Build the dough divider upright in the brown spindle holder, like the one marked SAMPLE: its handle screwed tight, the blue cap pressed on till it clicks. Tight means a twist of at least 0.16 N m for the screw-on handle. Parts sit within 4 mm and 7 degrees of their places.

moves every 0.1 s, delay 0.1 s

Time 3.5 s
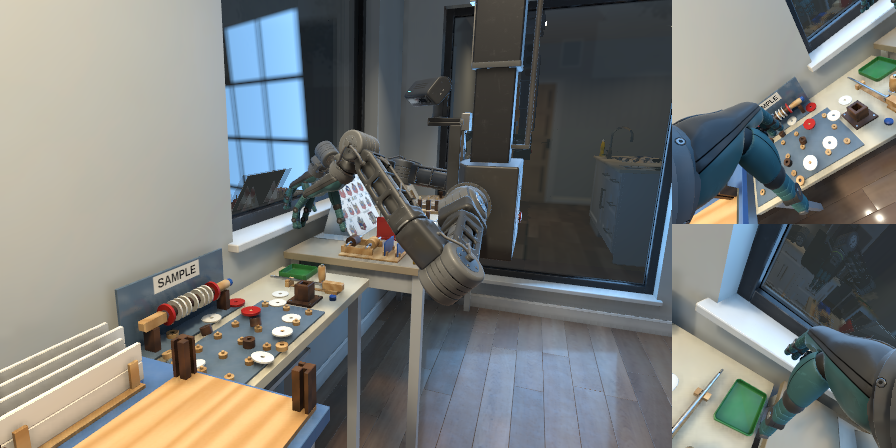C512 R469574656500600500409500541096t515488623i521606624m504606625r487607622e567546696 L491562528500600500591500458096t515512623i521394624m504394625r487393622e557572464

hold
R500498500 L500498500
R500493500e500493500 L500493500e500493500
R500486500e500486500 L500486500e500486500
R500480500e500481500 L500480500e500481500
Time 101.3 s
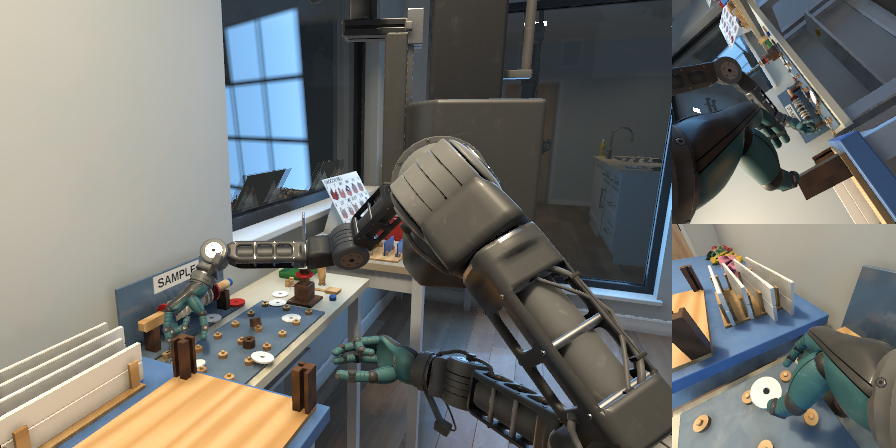C512 R413624496529582450407511464036t515512624i515582626m506544574r490540566e510579541 L504607438400503494506499400045t515483624i524423626m507423625r490460566e570573333

hold
R501501499
R504507493
R507514487499500500500
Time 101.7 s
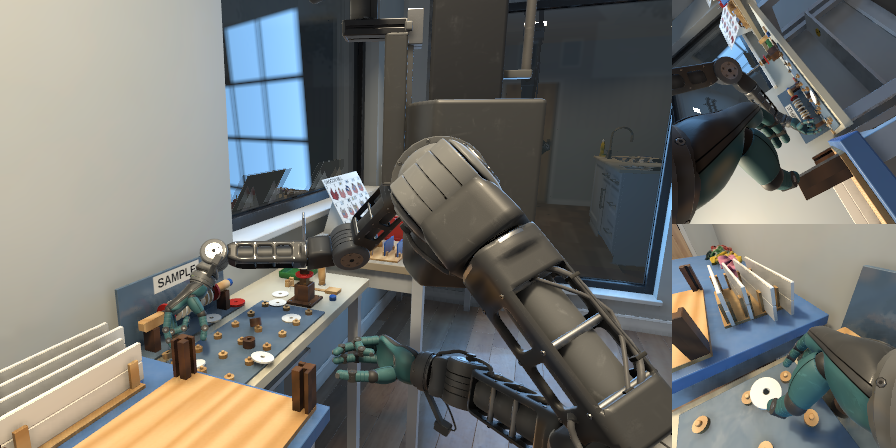C512 R413624496529582450407511464036t515512624i515582626m506544574r490540566e510579541 L504607438400503494506499400045t515483624i524423626m507423625r490460566e570573333

R508518485
R507519488
R505516494
R503511498
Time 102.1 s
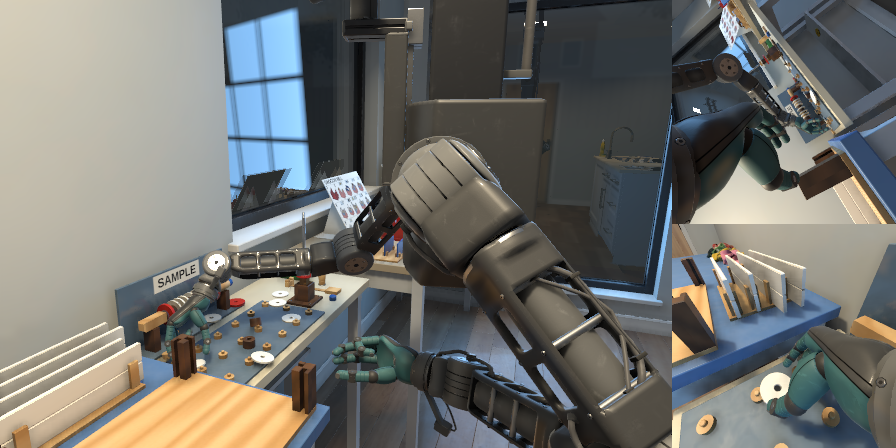C512 R416631490529581449407511464036t515512624i515582626m506544574r490540566e512582539 L504607438400503494506499400045t515483624i524423626m507423625r490460566e570573333

R501506499
hold
hold
hold
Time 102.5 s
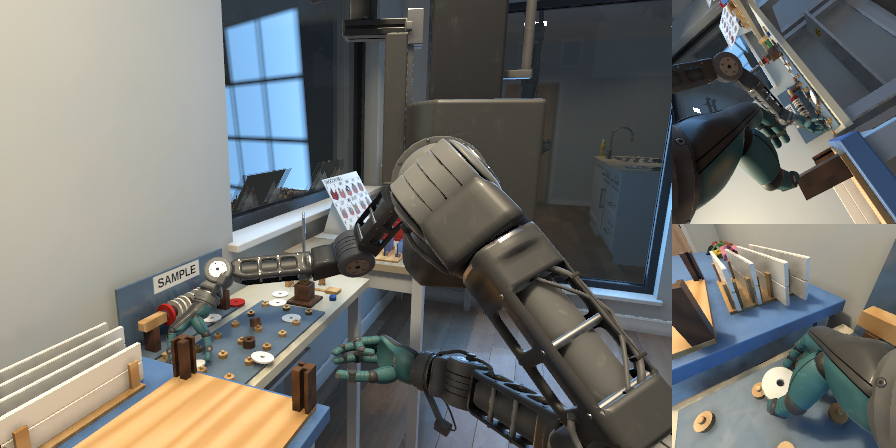C512 R417634490529581449407511464036t515512624i515582626m506544574r490540566e513583538 L504607438400503494506499400045t515483624i524423626m507423625r490460566e570573333

hold
Rt500505500i500496500
hold
Ri500495500
Rt500504500
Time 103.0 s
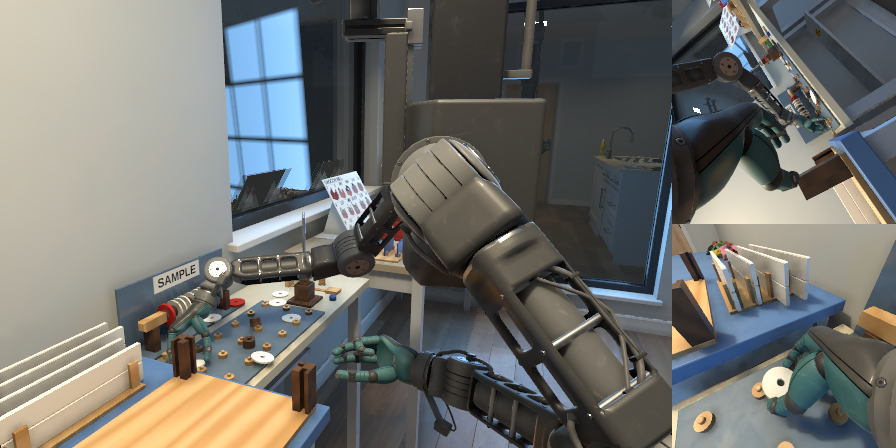C512 R417634490529581449407511464033t515514625i515580626m506544574r490540566e513583538 L504607438400503494506499400045t515483624i524423626m507423625r490460566e570573333

Rt500512498i501487498m500500498r500500497
Rt501521496i502480496m500500497
Rt501517497i502484497m500500497r500500497
Rt501519497i502483497m500500497r500500497
Rt501521496i502482496m500500497
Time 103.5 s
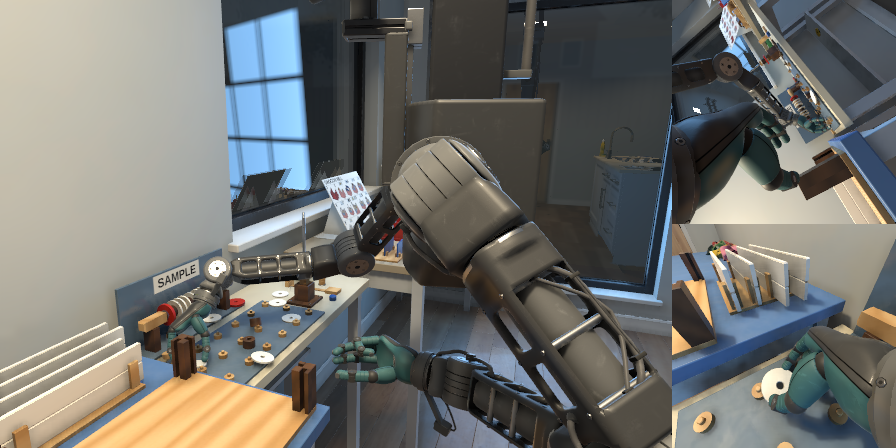C512 R417634490529581449407511464026t515518624i515575625m506544571r490540563e513583538 L504607438400503494506499400045t515483624i524423626m507423625r490460566e570573333

Rt501522495i501480496m500500497r500500497
Rt502523495i502479496m500500497r500500497
hold
Rm500500497r500501497
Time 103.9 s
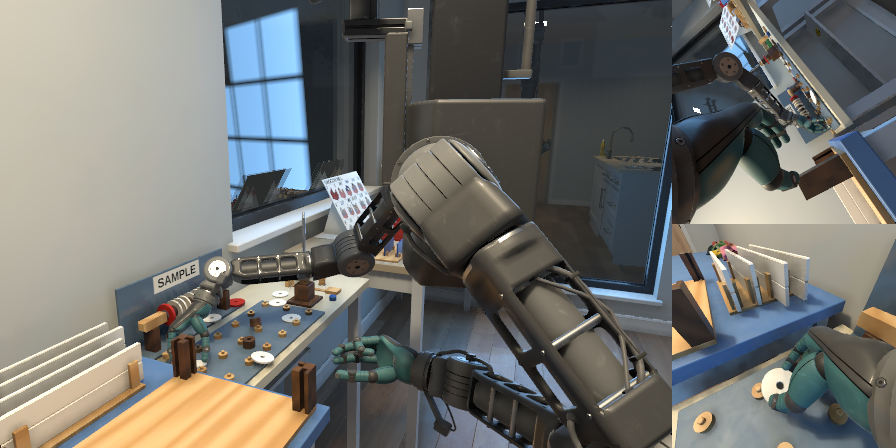C512 R417633490529581449407511464026t515518624i515574625m506544567r490540560e513583538 L504607438400503494506499400045t515483624i524423626m507423625r490460566e570573333

hold
hold
Rm500501498r500501499
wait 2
R500493500
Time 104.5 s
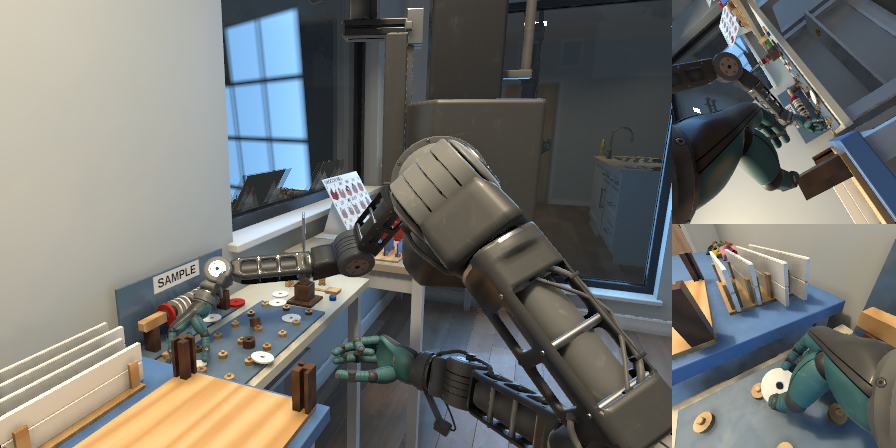C512 R416633490529581450407511464026t516518625i516574625m506545563r490542556e513583538 L504607438400503494506499400045t515483624i524423626m507423625r490460566e570573333

R500483501
R501469504t502517497i501486497r500501499
R504460510t502511498i500492498
R511460523500503501500t502513498i500491498
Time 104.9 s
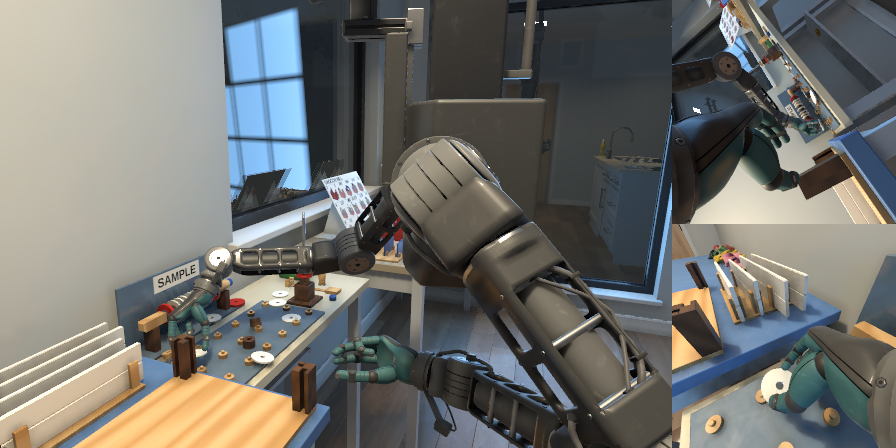C512 R417624491529581450407511464027t515518625i516574625m506545563r490543556e513582540 L504607438400503494506499400045t515483624i524423626m507423625r490460566e570573333

R518465534501507501500t502515497i501488498
R523471540501508501500t501517497i501485498
R523473542501507501500t501519496i502483497
R522474542501507500500t501521495i502481496
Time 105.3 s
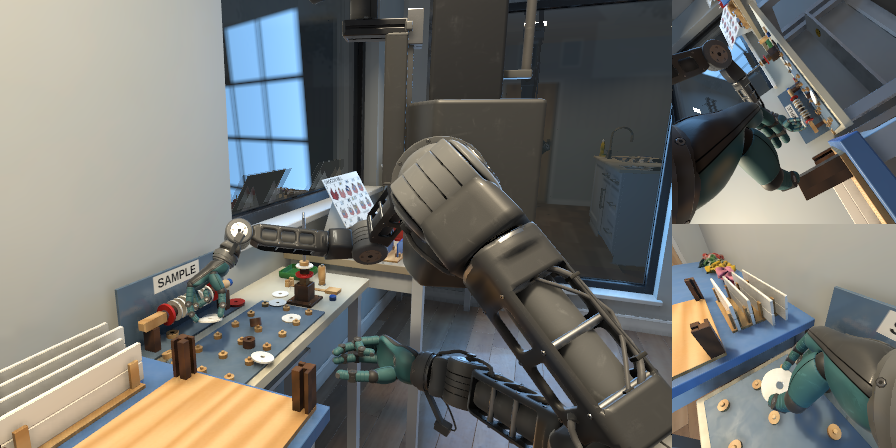C512 R425610506522583449404509474027t516518625i515574625m506545563r490543555e524579552 L504607438400503494506499400045t515483624i524423626m507423625r490460566e570573333

R522474542502507500500t502524495i503479495
R523474542502506501500
R523474542501506501500
R522474542501507501500
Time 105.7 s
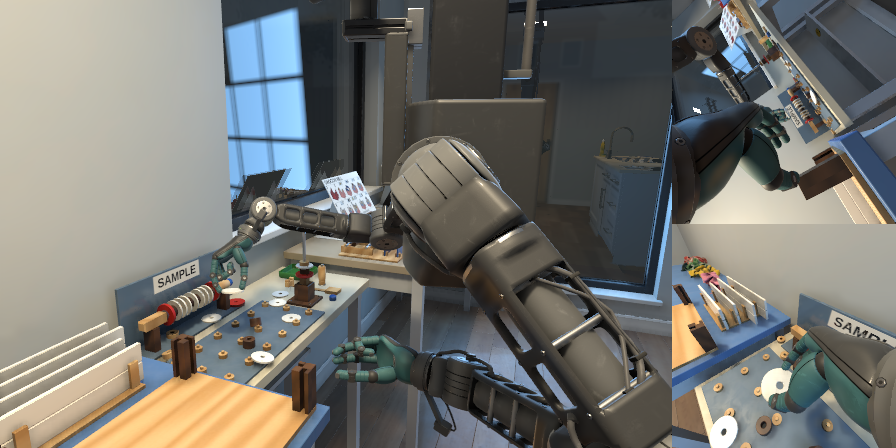C512 R435599524516585449402509484026t515518625i516574625m506545563r490543555e538573564 L504607438400503494506499400045t515483624i524423626m507423625r490460566e570573333

R522474542502507501500
R523475541502507500500t502520495i501483496
R522475541501507500500t501513497i500489498
R522474541501507501500t502516497i501487498
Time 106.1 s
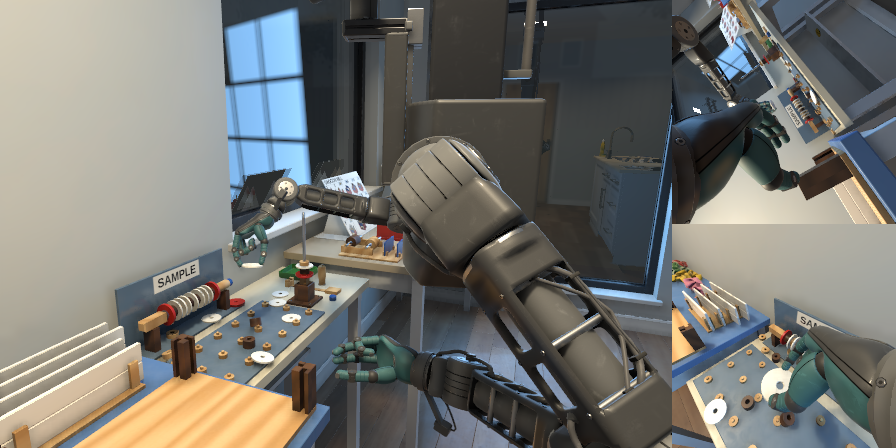C512 R445588542509586450400508495026t515518625i515574625m506545563r490543555e552563572 L504607438400503494506499400045t515483624i524423626m507423625r490460566e570573333

R522474542502506501500t502519496i502485497
R522474542502506500500t502516497i502487498
R522474542502507500500t501518496i501485497
R522474542502507501500t502521495i502483496
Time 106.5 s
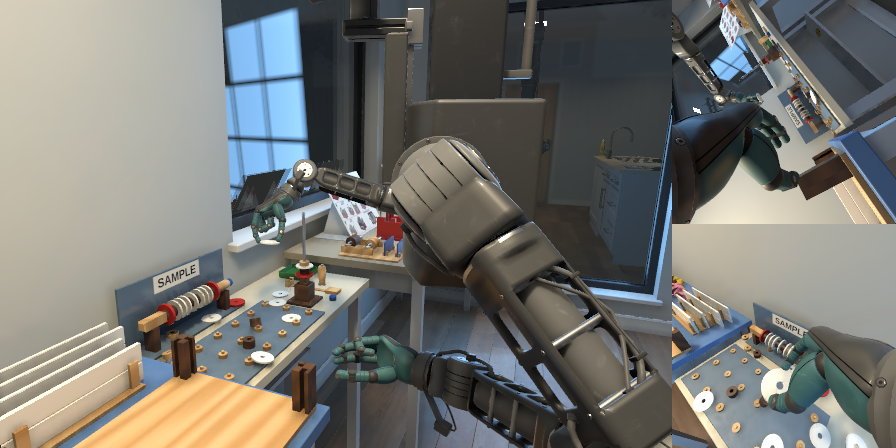C512 R455576560503587451400506506027t516518625i515574625m506545563r490543555e563558574 L504607438400503494506499400045t515483624i524423626m507423625r490460566e570573333

R523475542501507501500t502523495i502481496
R523475542501507500500t502524494i503480495
R522475542502507500500
R522476543502508501500
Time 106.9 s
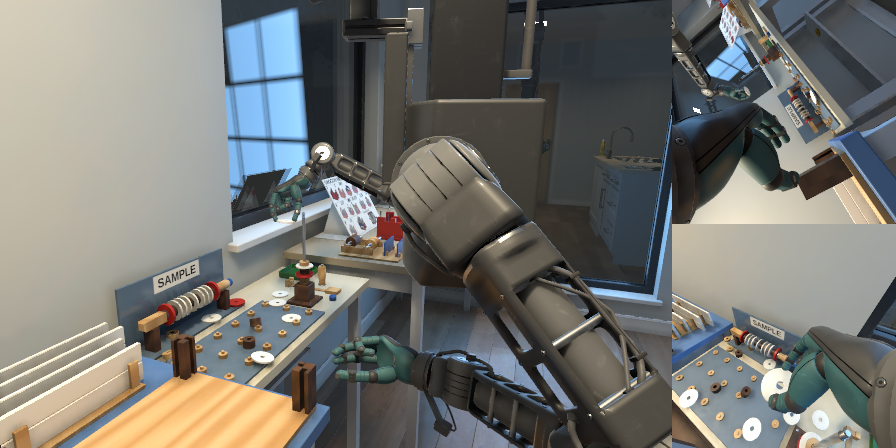C512 R465565578496588453402505517026t516518625i516574625m506545563r490543555e569559572 L504607438400503494506499400045t515483624i524423626m507423625r490460566e570573333

R523478544502509501500
R524483545502508501500
R524489545502508501500
R523503543502508501500e507500498
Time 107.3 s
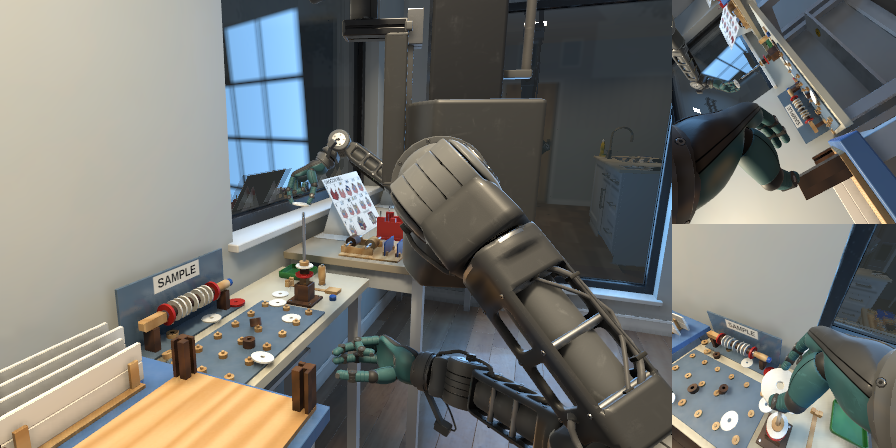C512 R476557597489589456404502529026t516518625i516574625m506545563r490543555e570559572 L504607438400503494506499400045t515483624i524423626m507423625r490460566e570573333

R520515536503508500500t502520496i501483497
R510513514502507500500t502518496i501485497
R499504494502506501500t501516497i500488498
R496499490t501514497i500489498
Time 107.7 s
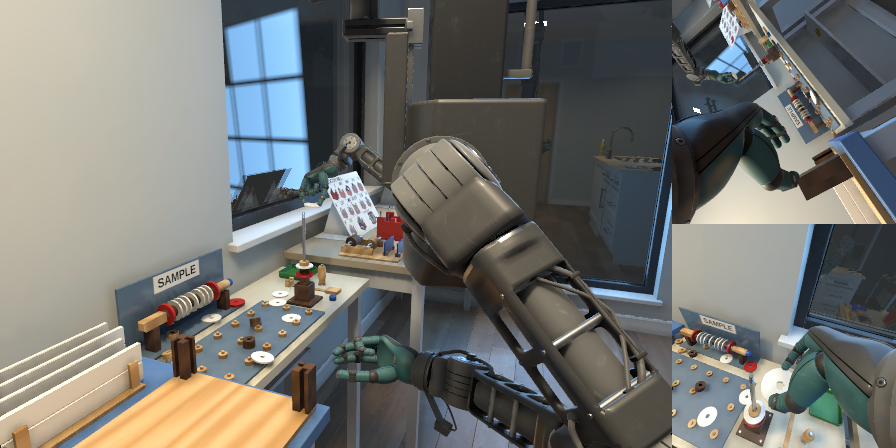C512 R482561608483590460408500540027t516518625i515574625m506545563r490543555e573560570 L504607438400503494506499400045t515483624i524423626m507423625r490460566e570573333

Rt501511498i500492499
hold
hold
R494501491500500496500i502491498
